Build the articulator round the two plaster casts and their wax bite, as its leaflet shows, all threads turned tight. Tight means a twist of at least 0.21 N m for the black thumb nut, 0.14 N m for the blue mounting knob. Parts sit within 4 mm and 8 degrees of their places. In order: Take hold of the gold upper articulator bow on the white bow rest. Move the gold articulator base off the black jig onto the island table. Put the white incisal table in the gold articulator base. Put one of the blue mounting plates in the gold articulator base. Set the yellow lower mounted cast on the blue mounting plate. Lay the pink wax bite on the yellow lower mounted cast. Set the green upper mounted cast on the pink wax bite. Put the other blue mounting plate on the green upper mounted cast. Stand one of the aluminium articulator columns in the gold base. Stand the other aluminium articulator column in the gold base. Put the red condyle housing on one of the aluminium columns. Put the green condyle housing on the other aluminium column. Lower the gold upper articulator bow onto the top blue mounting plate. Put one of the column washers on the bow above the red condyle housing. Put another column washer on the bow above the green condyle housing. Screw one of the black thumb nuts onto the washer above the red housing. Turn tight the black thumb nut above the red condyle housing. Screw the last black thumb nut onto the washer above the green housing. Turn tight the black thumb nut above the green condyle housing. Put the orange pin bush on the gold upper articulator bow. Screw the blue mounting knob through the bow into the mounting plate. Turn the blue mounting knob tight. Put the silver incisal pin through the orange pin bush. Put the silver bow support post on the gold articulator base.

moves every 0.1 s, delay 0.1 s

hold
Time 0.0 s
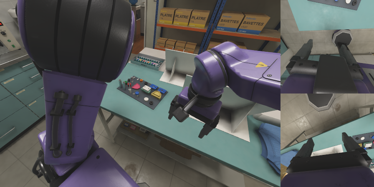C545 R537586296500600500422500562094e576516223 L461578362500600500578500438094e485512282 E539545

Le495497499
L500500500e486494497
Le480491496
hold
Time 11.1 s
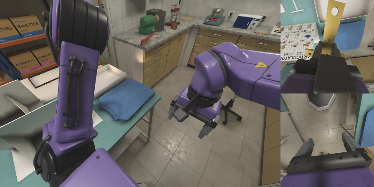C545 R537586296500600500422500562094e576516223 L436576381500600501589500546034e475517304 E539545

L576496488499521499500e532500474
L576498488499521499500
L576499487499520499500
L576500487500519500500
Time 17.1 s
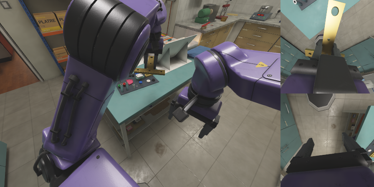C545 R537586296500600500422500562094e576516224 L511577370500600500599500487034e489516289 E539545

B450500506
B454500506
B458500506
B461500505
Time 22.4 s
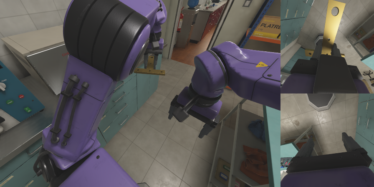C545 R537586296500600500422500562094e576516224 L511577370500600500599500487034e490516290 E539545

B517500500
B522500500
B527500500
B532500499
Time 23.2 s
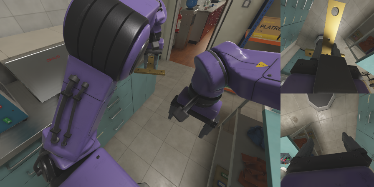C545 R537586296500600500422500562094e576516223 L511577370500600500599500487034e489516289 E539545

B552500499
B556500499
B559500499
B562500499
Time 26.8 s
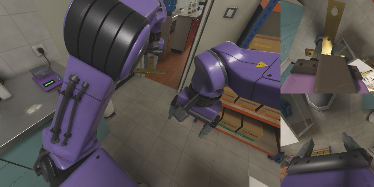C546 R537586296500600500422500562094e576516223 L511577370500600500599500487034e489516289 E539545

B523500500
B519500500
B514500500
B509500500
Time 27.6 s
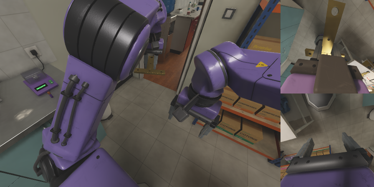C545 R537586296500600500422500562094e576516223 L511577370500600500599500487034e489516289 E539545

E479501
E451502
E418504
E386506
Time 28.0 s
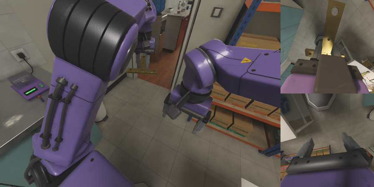C546 R526586301500600500413500550094e576516235 L490577370500600500600500501034e480516287 E531545

E360507
E343508
E337508
E341508
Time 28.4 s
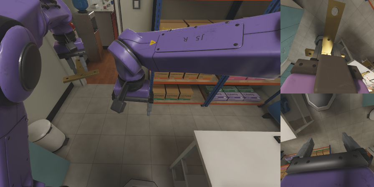C548 R480585303500600500400500492094e559515277 L411576339500600500582500558034e451515266 E496547

E356507
E380505
E412504
hold
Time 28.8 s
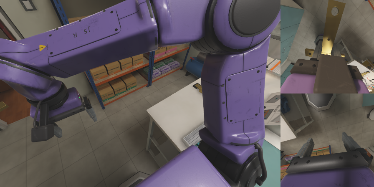C549 R445585283500600500419500442094e525514300 L367576278500600500540500592034e439515235 E465548

hold
hold
hold
hold
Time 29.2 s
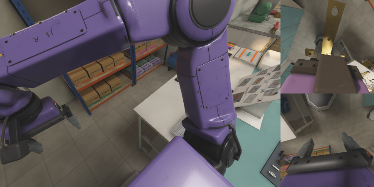C549 R440585278500600500424500435094e519514302 L363575266500600500532500595034e438515230 E460549

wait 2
R505503509500503500496
R511508520500507500500
R521514537500514500500
R528519551500520500500e530502520
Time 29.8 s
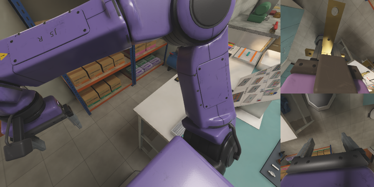C549 R442586282500600500421500438090e523515306 L363575266500600500532500595034e438515230 E460549

R533522561500525500500e535503521
R535524564500529500500e536504519
R536525565500532500500e535506518
R537525565501534500500e533506516
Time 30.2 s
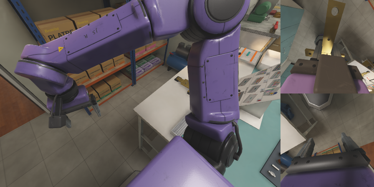C549 R453594302500600499407499464090e535516313 L363575266500600500532500595034e438515230 E460549

R539524565501536499500e532507514
R541524564501537499500e531507512
R543523563500539500500e531508510
R546522561500540500500e531508508
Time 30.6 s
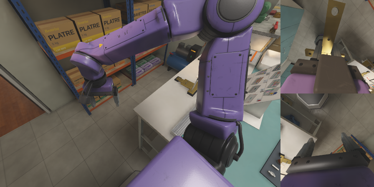C549 R465602324500600500400500506090e546519318 L363575266500600500532500595034e438515230 E460549

R549521560501542500500e530508506
R551520558501542499500e529508504
R554519555501543499500e529508502
R557518553501543499500e528509500
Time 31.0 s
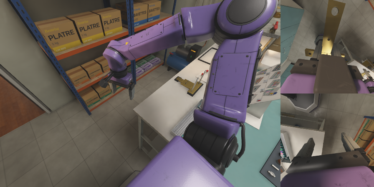C549 R482610344499600499415500552090e556522320 L363576266500600500532500595034e438515230 E460549

R560516550501544499500e529508498
R563515548501543499500e527508497
R565514545501543499500e526507496
R567513543501542499500e524506495
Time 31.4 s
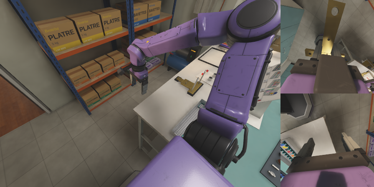C549 R502615361499600499451500587090e566525319 L363575266500600500532500595034e438515230 E460549

R568512541500542499500e513499492
R569511539500541499500e502494491
R571511537501540499500e497493493
R571511536501539499500e496496498
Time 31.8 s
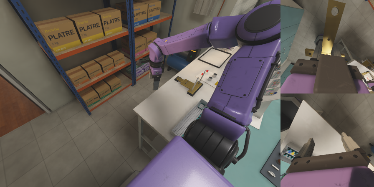C549 R524620375499600499497501600090e570525317 L363575266500600500532500595034e438515230 E460549

R573511534501537499500e497500502
R574511532501535499500e494503507
R575512530501533499500e498508509
R574511528501531499500e505514512
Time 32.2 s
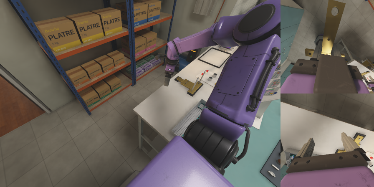C549 R548624387499600499540501592090e569526319 L363575266500600500532500595034e438515230 E460549

R574512526501528499500e513520513
R575512524500524499500e517524514
R574513521500516499500
R569512518
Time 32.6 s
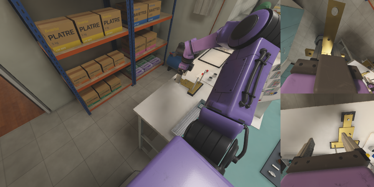C549 R573629396499600499567501574090e574534323 L363575266500600500532500595034e438515230 E460549

R555510514
R539506510
R521503505
R509501502501500499500
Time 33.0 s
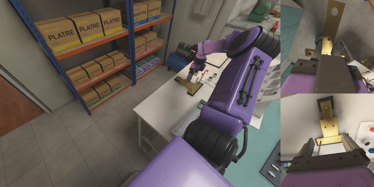C549 R591632400500600499570501571090e579542326 L363576266500600500532500595034e438515230 E460549

hold
hold
hold
R500509501
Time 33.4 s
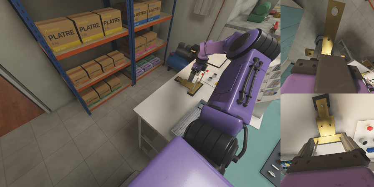C549 R593632401500600500570500571090e580542326 L363576266500600500532500595034e438515230 E460549

R500520501
R499532502
R499537502e502520509
R499536501e502520509
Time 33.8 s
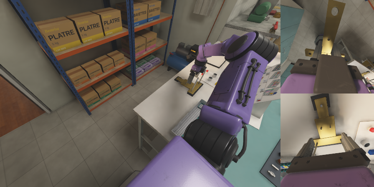C549 R592639401501600500570500571090e580547328 L363576266500600500532500595034e438515230 E460549

R500531500e502517507
R500522500501500501500e503513504
R500515500
R500508500
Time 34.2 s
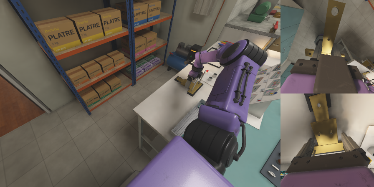C549 R592649401500600500570500571090e581552330 L363575266500600500532500595034e438515230 E460549

hold
hold
hold
R500500499500500500466
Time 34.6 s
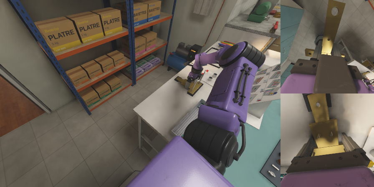C549 R592651401500600500570500571090e581552330 L363575266500600500532500595034e438515230 E460549

hold
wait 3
R501500500
hold
hold
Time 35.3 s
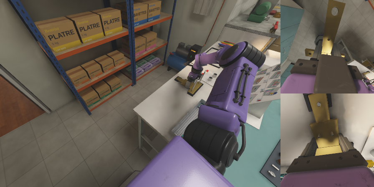C549 R592651401500600500570500571072e581552330 L363575266500600500532500595034e438515230 E460549

R501492500
R501485500
R501475500 L501499500
R500466500
R496454498
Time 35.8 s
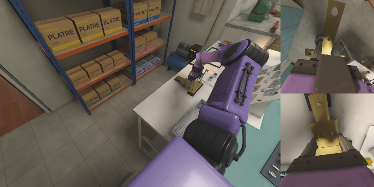C549 R592645401499600500570501571072e581548328 L363575266500600500532500595034e438515229 E460549

R489447495 L499499497
R475449489e486461484
R463457483e482459482
R451470476500501500500e480461482
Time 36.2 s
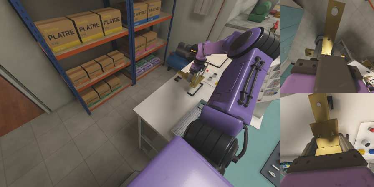C549 R586630398500600500570500571072e577537323 L363575266500600500532500595034e438515229 E460549

R445480473500502500500e480465482
R442486471500503500500e479470484
R441489471500503500500e478473485
R442490470499504500500e477476485
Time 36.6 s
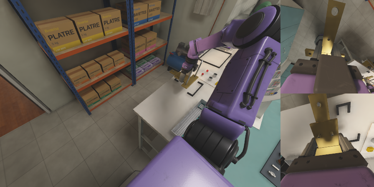C549 R567625389500600501572499569072e570526317 L363575266500600500532500595034e438515229 E460549

R441490470499504500500e477478486
R442491468500504501500e476479486
R442491468500504500500
R444492466500504500500
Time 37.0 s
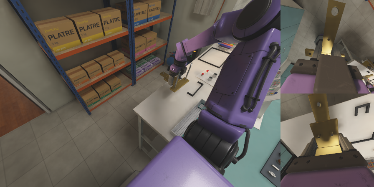C549 R548623379500600501576500565072e562518312 L363575266500600500532500595034e438515229 E460549

R444493466500504500500
R445494465500505501500e475486485
R446494464500505501500e473487485
R446494463499505500500e472488484
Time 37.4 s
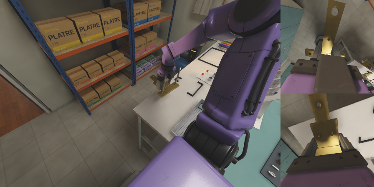C549 R529622367500600501579500561072e554513307 L363575266500600500532500595034e438515229 E460549

R447495461499504500500e479491486
R447496461500504500500e485494489
R448497460500504501500e493497494 L500499499
R448497460500504501500e497499498
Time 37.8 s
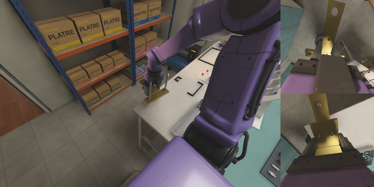C549 R512622355501600501582499557072e547510303 L363575266500600500532500595034e438515230 E460549

R449497460499504501500e496501502
R449497460500504501500e496503506
R449497460500504501500e495506510
R451497462500503501500e494508513
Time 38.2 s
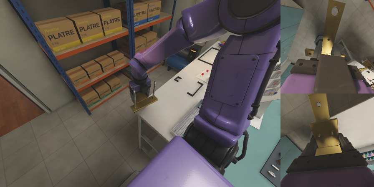C549 R495622341501600501585499552072e545511304 L363576266500600500532500595034e438515230 E460549

R456497466499503501500e493509515
R466497473e490506511
R475497481e489503506
R485497489e492501501
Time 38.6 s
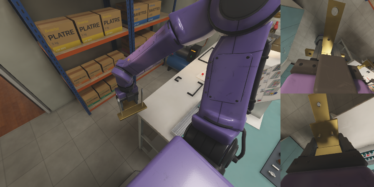C549 R482622331500600500587500550072e542512308 L363576266500600500532500595034e438515230 E460549

Re496501500
hold
hold
hold
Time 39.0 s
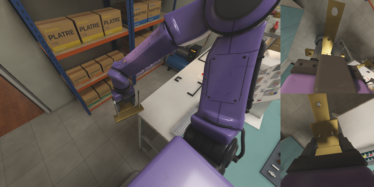C549 R480622330500600500587500550072e541512308 L363576266500600500532500595034e438515230 E460549

hold
hold
R501496499
hold
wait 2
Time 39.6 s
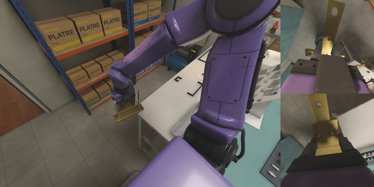C549 R480621330500600500587500550072e541512308 L363576266500600500532500595034e438515230 E460549

hold
B498500498
B489500495
B476500489
B462501484
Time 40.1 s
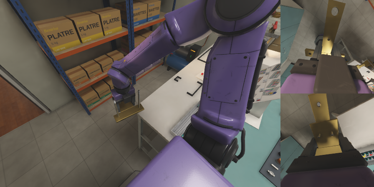C550 R481622330500600499587500550072e544512305 L363576266501600499532500595034e441515228 E460549

B451501478
R505495496501501500500 L505495496 B441501475
B435501473
B432502471
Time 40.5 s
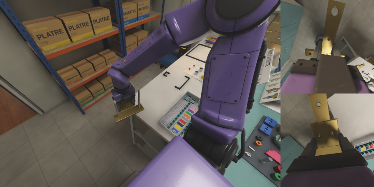C549 R480621330500600500587500550072e544512304 L363575266500600500532500595034e440515227 E460549

B432502470
B434502472
B440501475
B448501479
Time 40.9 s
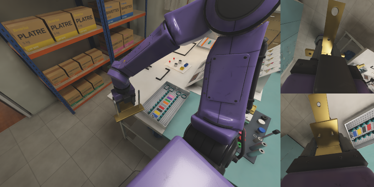C549 R480621330500600500587500549072e543512305 L363575267500600500532500595034e440515228 E460549

R498498500 B459501483
L497501500 B471501487
R497499501 B484500494
B495500496
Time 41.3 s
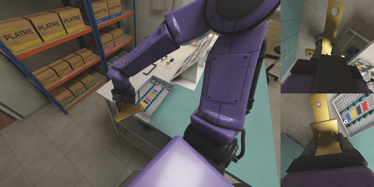C549 R480621330500600500587500549072e540512308 L363575267500600500532500595034e438515230 E460549

B502500490
B506500477
R501498501 L501500502 B508500465
B509500454
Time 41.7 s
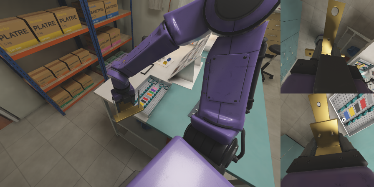C549 R480621330501600500587499549072e542512308 L363576266501600500532500595034e439515231 E460549

B511500444
R502497500 L502498501 B513499435
B515499428
R501498500 B515499423
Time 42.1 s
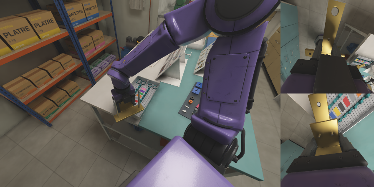C549 R480621330500600500587500549072e542512307 L363576267500600500532500595034e438515232 E460549

B516499420
B517499416
L502498499 B518499414
R501497499 B517499414
